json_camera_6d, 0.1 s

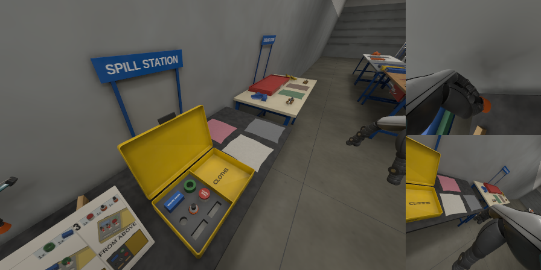R 393 53 316, 0 80 60, 17 -59 79, 96, tips 15 -12 123, 21 106 124, 4 106 125. L -724 308 467, 0 80 60, 100 -1 3, 14, tips 16 -32 124, 21 -61 125, 4 -60 126. Base. Camera 701, 0 -80 -60
{"right": {"position": [0.393, 0.053, 0.316], "rotation": [-0.985, -0.103, 0.139, 0.173, -0.593, 0.787], "gripper": 0.096, "thumb": [0.015, -0.012, 0.123], "index": [0.021, 0.106, 0.124], "middle": [0.004, 0.106, 0.125]}, "left": {"position": [-0.724, 0.308, 0.467], "rotation": [-0.029, -0.603, 0.798, 1.000, -0.014, 0.026], "gripper": 0.014, "thumb": [0.016, -0.032, 0.124], "index": [0.021, -0.061, 0.125], "middle": [0.004, -0.060, 0.126]}, "base": [0.000, 0.000, 0.000]}

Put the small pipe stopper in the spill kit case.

{"right": {"position": [0.394, 0.053, 0.316], "rotation": [-0.985, -0.103, 0.138, 0.173, -0.593, 0.786], "gripper": 0.096, "thumb": [0.015, -0.012, 0.123], "index": [0.021, 0.106, 0.124], "middle": [0.004, 0.106, 0.125]}, "left": {"position": [-0.687, 0.274, 0.474], "rotation": [0.024, -0.603, 0.798, 1.000, 0.017, -0.017], "gripper": 0.000, "thumb": [0.016, -0.044, 0.120], "index": [0.021, -0.054, 0.123], "middle": [0.004, -0.055, 0.124]}, "base": [0.000, 0.000, 0.000]}
